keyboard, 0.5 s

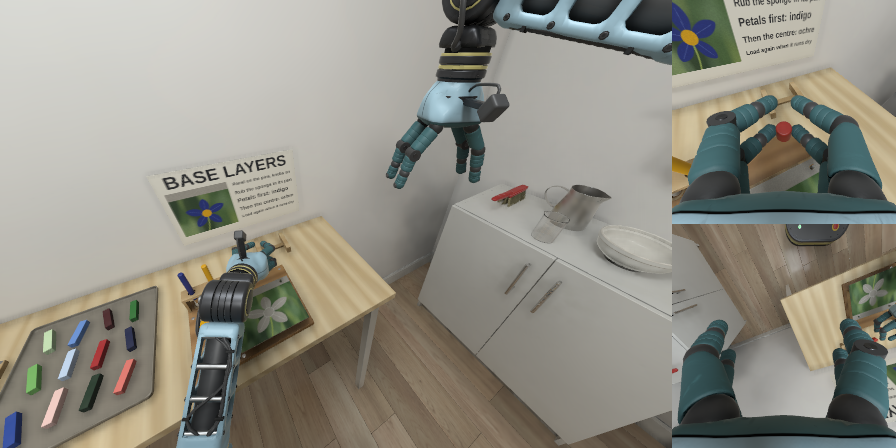R 164 160 356, 0 100 0, -99 0 -16, 112, tips 19 -66 131, 19 66 131, -19 66 131, -19 -66 131. L -204 410 425, -11 37 92, 99 0 12, 13, tips 19 14 131, 19 -14 131, -19 -16 131, -19 16 131. Base. Camera 547, 0 60 80, 100 0 0

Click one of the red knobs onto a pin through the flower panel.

L> d30 f35 s12 q1 middle 0 1 0 ring 0 -1 0
